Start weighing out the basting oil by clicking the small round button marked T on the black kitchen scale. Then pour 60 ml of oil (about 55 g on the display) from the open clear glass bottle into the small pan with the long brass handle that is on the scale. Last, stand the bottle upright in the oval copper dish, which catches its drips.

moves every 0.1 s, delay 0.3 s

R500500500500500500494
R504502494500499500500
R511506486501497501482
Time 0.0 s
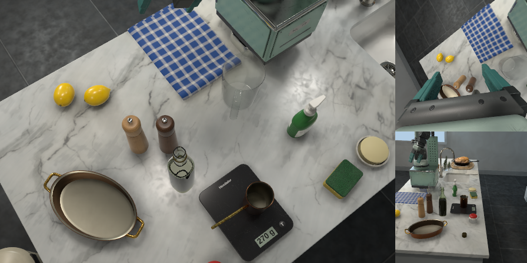C567 R483662390466592522592528527094e541574440

R520511475502493502500
R528515465503490503488
R531517459504487504500
R533519456505485504489
R532520458505484504500
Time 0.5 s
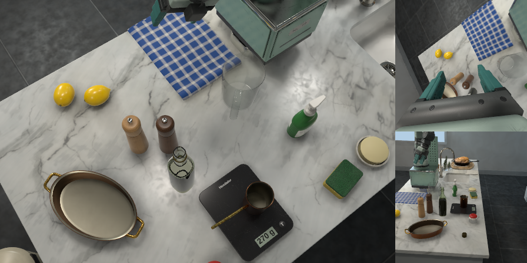C567 R490666380462590521589529535064e540575434

R532520458506483505489
R530520458506482505500
R530520459506481505490
R528520462505482505500
R528520462505482505490
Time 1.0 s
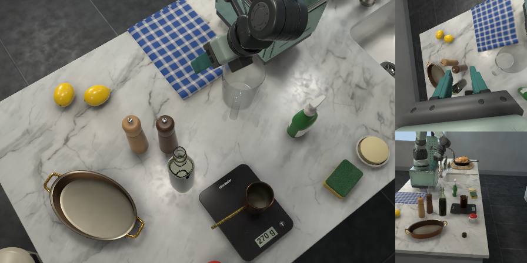C567 R507677357449584517572531563042e539582415

R526520463506481505500
R526520463506481505490
R526522464506481505500
R526522464506481505488
R525523465505481505500
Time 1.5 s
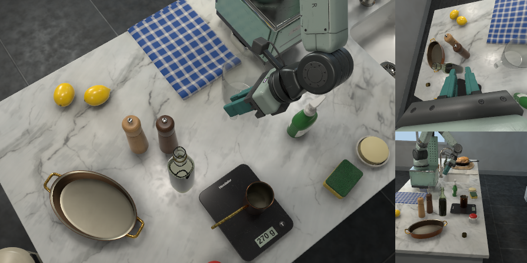C567 R521687337437578507544528585012e544592396

R525523465505482505500
R525525465506482505500
R526527464506481505500
R525529464505481505500
R526532464505481505500
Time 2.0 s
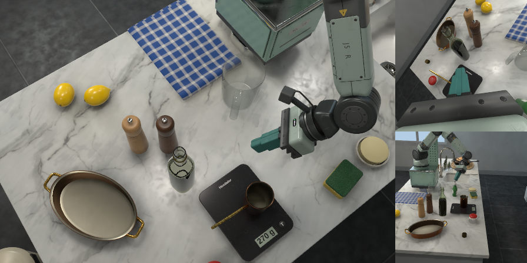C567 R534699318430572493511520597000e552606381

R525535464505482505500
R525538465505483505500
R522543467505483505500
R519545471505485504500
R515551476504486503500
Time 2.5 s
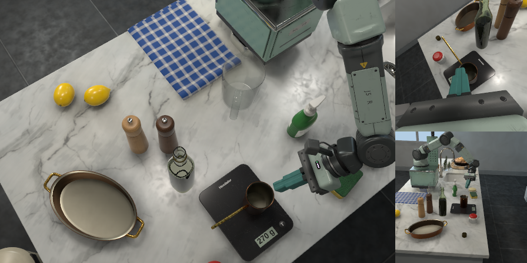C567 R548717299429567477477509597000e561626369

R509552483503489503500
R503549491502492502500
R498538498
R496524501
R498509501
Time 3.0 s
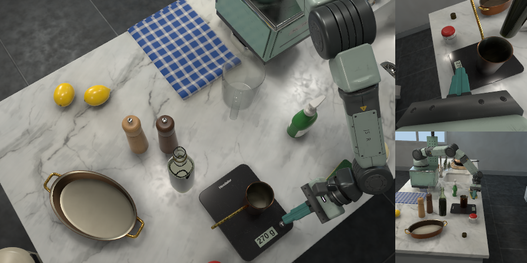C567 R554742289431564467456499590000e568650363

hold
R500500500
hold
R500502500
R501504500
R502505500
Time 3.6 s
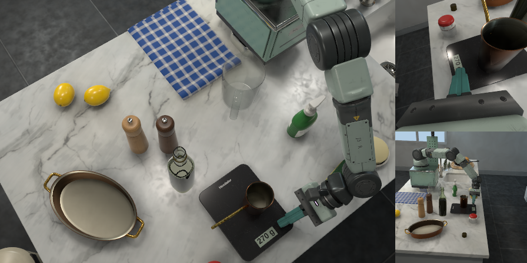C567 R553749289431564466455500590000e568655362

R502505500
R501506500
R500506500
R500506499
R500506499
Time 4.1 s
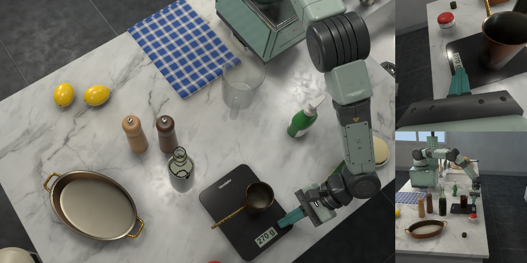C567 R554751289431564466456500590000e569657362

R500506500
R500506501
R500500500500500500500
R500500501
hold
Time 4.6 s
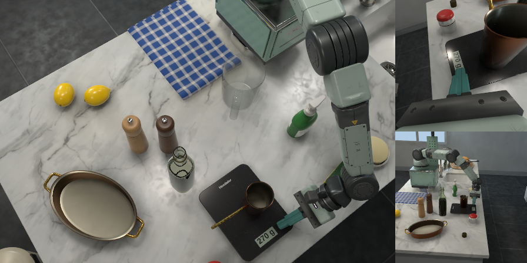C567 R554753288431564466455500590000e569659362

hold
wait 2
R500491501
R499479502500500499510
R497464502500501500507
R495454504500503501525
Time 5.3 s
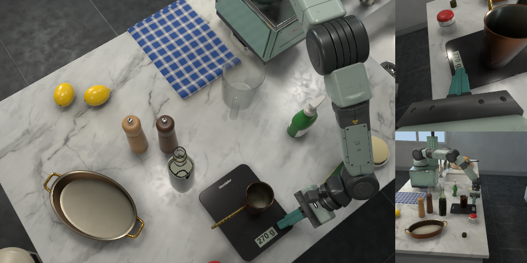C567 R554753289431564466455500590000e569658362

R491449508500505501500
R485450512500507501537
R477454517500508501500
R470460523500509502528
R464472528500509502500
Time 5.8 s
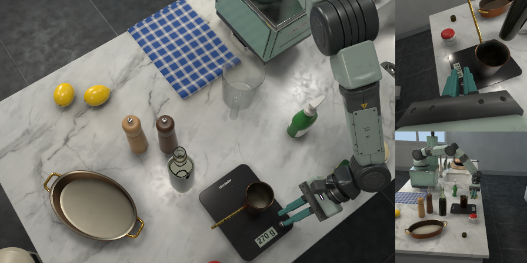C567 R551731291429563469460500592029e566638366

R458482531500509502526e479473510
R456495531500509502500
R454504531500509502515
R456512529500509501500
R455517528500508501500
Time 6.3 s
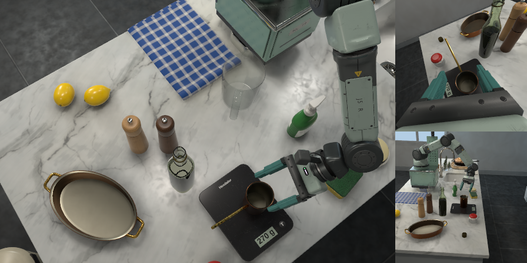C567 R533715305423561480474500597085e557621371

R456522524500506501500
R459524519500505501500
R467521512
R477515505
R488508502
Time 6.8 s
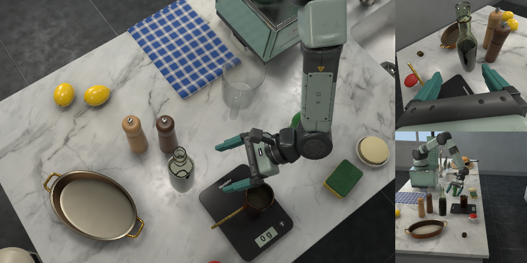C567 R510724319420559490487500599094e548622370

R496503500
hold
hold
R496504499500501501500
R490509499
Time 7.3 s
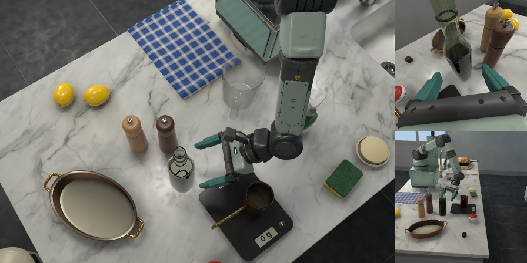C567 R501729322420559491489500599094e545625369

R483516498
R478520497
R475522497
R474521496499500501500
R478516497
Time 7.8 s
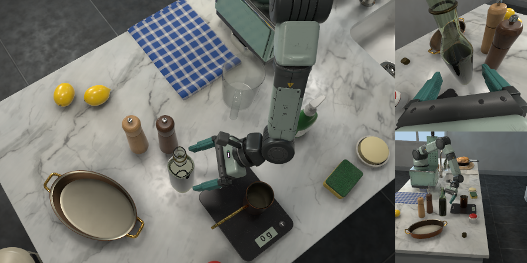C567 R495735321419558492490499600094e543630367

R485510498
R492505499
hold
hold
R500500500500500500460
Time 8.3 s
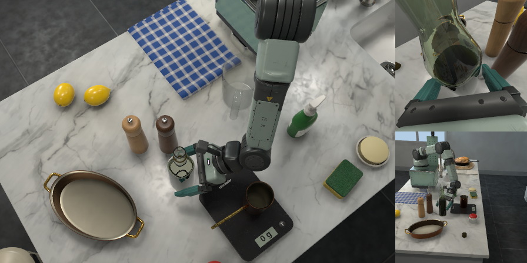C567 R485742320419558492490500600094e538638364

R500500500500500500460
R500500500500500500460
R500500500500500500460
R500500500500500500460
R501500500500500500490
R501499500500500500490
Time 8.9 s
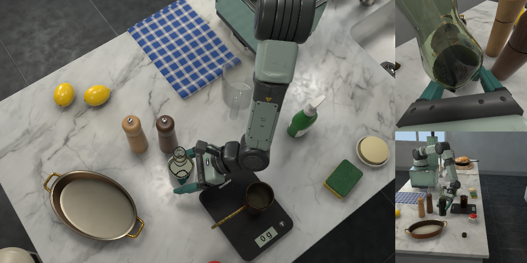C567 R485743320419558492490500600068e538638364

R500495500500500500490
R500489500
R499481499500500500500
R500477499
R501478500
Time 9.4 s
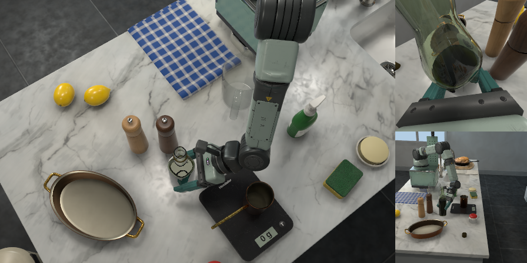C567 R485741320419558492490500600068e538636365

R501483501
R500490500
hold
hold
hold
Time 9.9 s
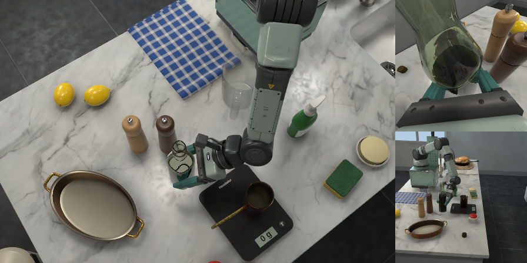C567 R486733320419558492490500600068e538629367

R507491501
R513484501500499500500
R516484500502492501500
R515489500504486501500e505485507
R513494499506482502500
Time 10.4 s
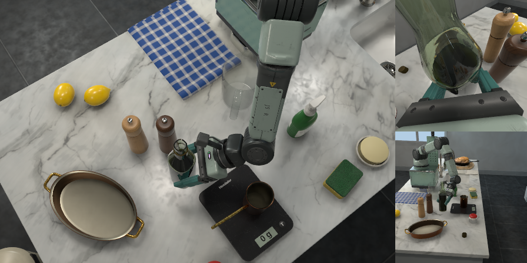C567 R488730320419558491490500599068e539627368

R511498498507482502500
R509501499509483503500
R508503499509484504500
R506504499510484506500
R504504500511485507500
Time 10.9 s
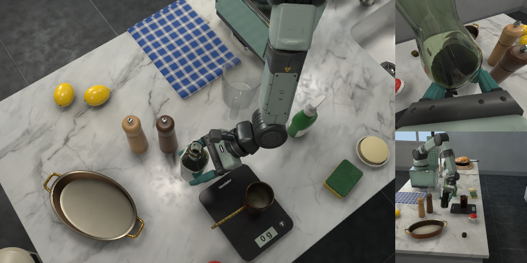C567 R494728319422558474461488591068e542621371

R503504500512487508500
R503504500512487509500
R502503500512488510500
R500503500512489510500
R501503499511489511500
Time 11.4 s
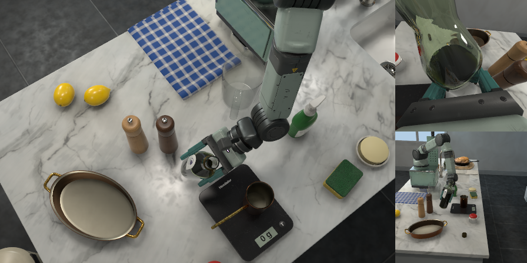C567 R497731319423554465442464573068e546623370

R500502499511490512500
R501502500511490513500
R500502500511490514500
R501503500510490514500
R501502499509491514500
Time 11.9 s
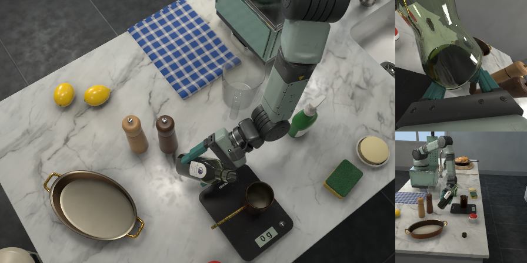C567 R497732319420545461440438551068e551629367

R501502499509491515500
R500502499509492515500
R500502499509492515500
R500503499508492515500
R501503499506493512500
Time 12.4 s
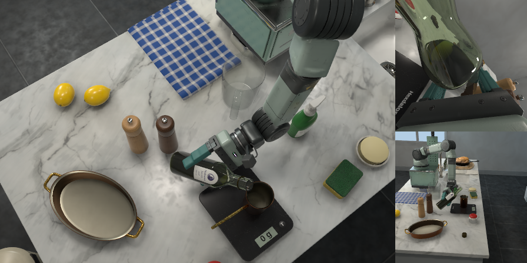C567 R497735318417531454453416528068e559638364

R500502499504495509500
R500501500
R500500501
R500498500500500500500
R500498500
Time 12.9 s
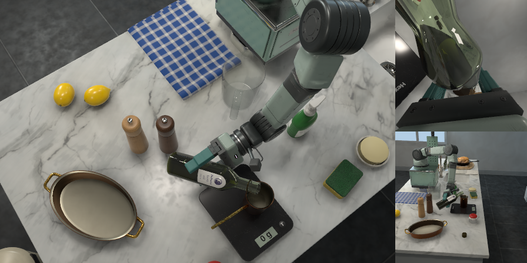C567 R497736318417521448468407515068e564646363

R500498500500500501500
R499495501502500505500
R497491502504500509500
R497490502504500509500
R497491501503500508500
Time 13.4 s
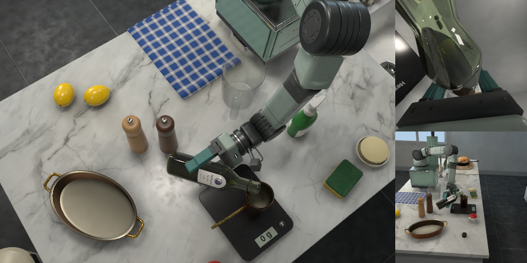C567 R497736318417519448470405513068e564646363

R498490500503500508500
R499489500503500507500
R500490500502500505500
R499492501501500504500
hold
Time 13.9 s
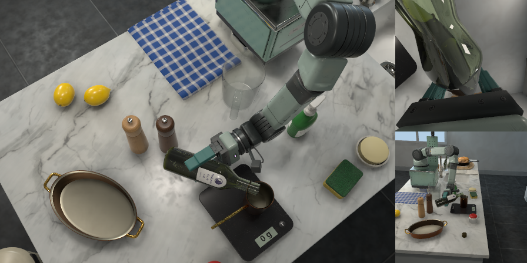C567 R495731318415510449485401506068e567648363

hold
hold
hold
R500496500501500501500
R500494500501500503500
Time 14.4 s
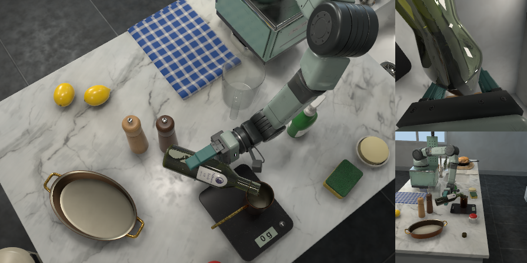C567 R495729319414507449489401505068e568648363

hold
R500498500
hold
hold
hold
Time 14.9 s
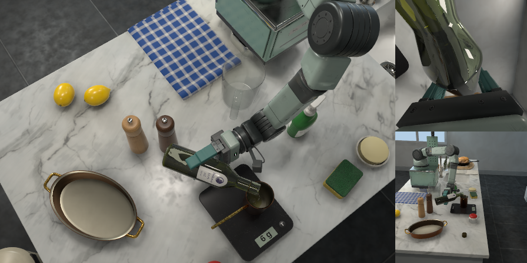C567 R495728319414506449491400504068e569648363

hold
hold
hold
hold
hold
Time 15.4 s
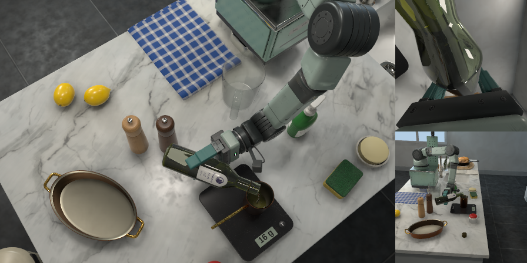C567 R495728319414506449491400504068e569648364

hold
hold
hold
R500498500
R500497500501500501500
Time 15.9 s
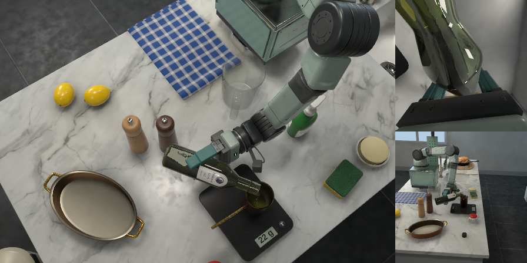C567 R495728319414506449491400504068e569648364

R500497500
hold
hold
hold
hold
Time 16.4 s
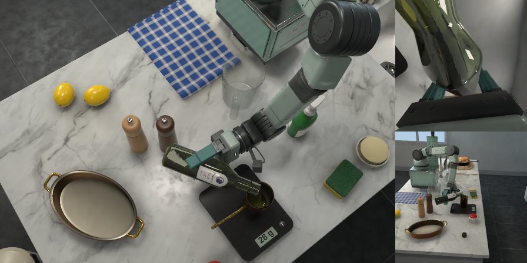C567 R495727319414505449492400503068e569648364

hold
hold
hold
hold
hold
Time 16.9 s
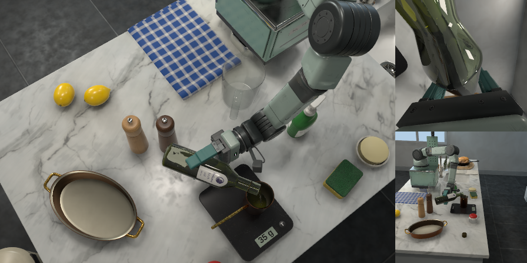C567 R495727319414505449492400503068e569648364

hold
hold
hold
hold
hold
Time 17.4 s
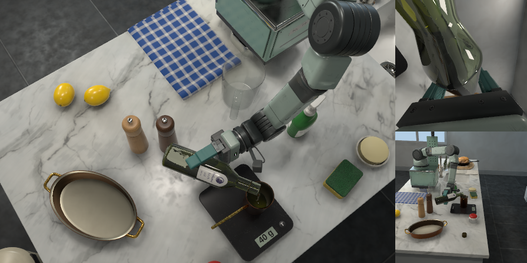C567 R495727319414505449492400503068e569648364

hold
hold
hold
hold
hold
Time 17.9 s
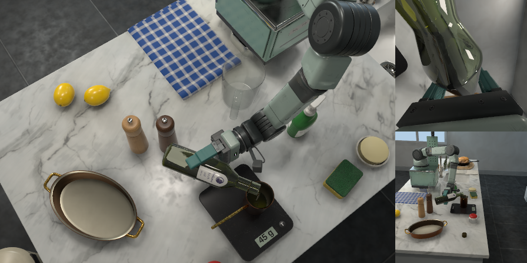C567 R495727319414505449492400503068e569648364

hold
hold
hold
hold
hold
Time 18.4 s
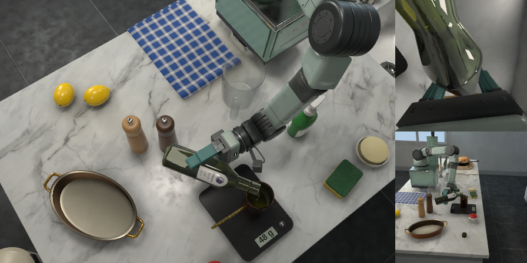C567 R495727319414505449492400503068e569648364

R501508499497500494500
R502517499495500489500
R502518499494500486500
R503514499494500486500
R504510498495500489500
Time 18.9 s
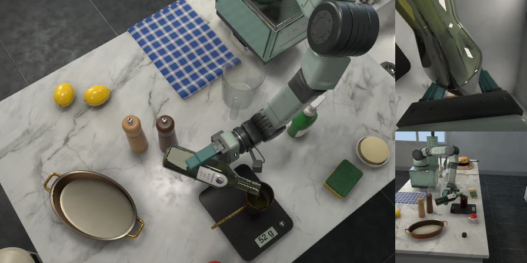C567 R496731318415510449484401507068e567648363

R503507499496500493500
R502503499498500496500
hold
hold
hold
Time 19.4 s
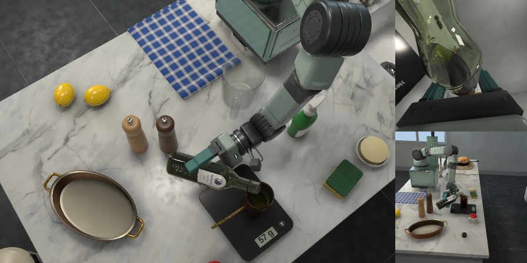C567 R497737318417521448467407514068e564646363

hold
hold
hold
hold
hold
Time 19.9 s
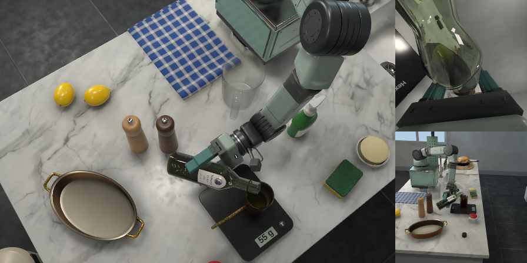C567 R497737318417521448467407514068e564646363

hold
hold
R494492499499502498500
R486486497497504495500
R475482495495506491500
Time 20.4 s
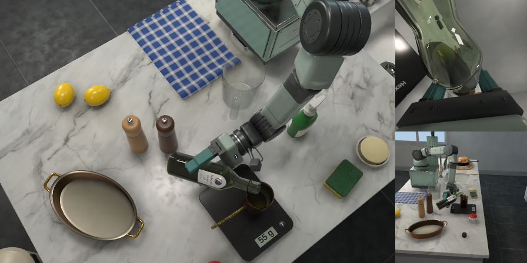C567 R497737318417521448467407514068e564646363

R469483494494508488500
R468485493492510487500
R470487493491510486500
R472489494491510487500
R472490494491510487500
